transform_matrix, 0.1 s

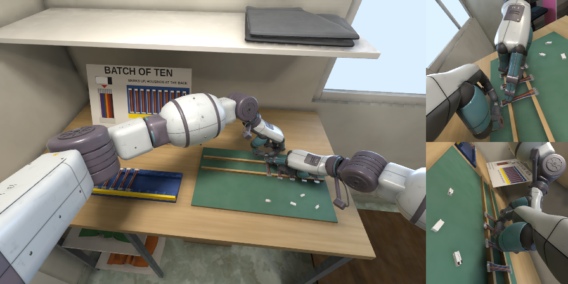R 660 -286 18, 45 -1 -90, 50 83 24, 0, tips 44 96 117, 40 139 148, 8 49 80. L 726 -207 20, -3 0 -100, -11 99 0, 3, tips 24 -41 133, 27 -73 136, 9 -55 78. Base. Head 0 46. Camera 200 0 631, 70 0 -71, 0 -100 0
right matrix: -0.741 0.502 0.446 0.660 0.556 0.831 -0.011 -0.286 -0.376 0.240 -0.895 0.018; gripper: 0.000; thumb: 0.044 0.096 0.117; index: 0.040 0.139 0.148; middle: 0.008 0.049 0.080
left matrix: -0.993 -0.112 -0.031 0.726 -0.112 0.994 -0.002 -0.207 0.031 0.001 -1.000 0.020; gripper: 0.003; thumb: 0.024 -0.041 0.133; index: 0.027 -0.073 0.136; middle: 0.009 -0.055 0.078
base: 0.000 0.000 0.000
head: -0.001 0.798

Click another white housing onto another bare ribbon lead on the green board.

right matrix: -0.755 0.506 0.418 0.658 0.530 0.846 -0.067 -0.287 -0.387 0.171 -0.906 0.004; thumb: 0.045 0.096 0.118; index: 0.046 0.123 0.153
left matrix: -0.993 -0.112 -0.032 0.726 -0.112 0.994 -0.002 -0.206 0.032 0.002 -0.999 0.019; gripper: 0.000; thumb: 0.025 -0.048 0.130; index: 0.028 -0.067 0.133; middle: 0.009 -0.055 0.079
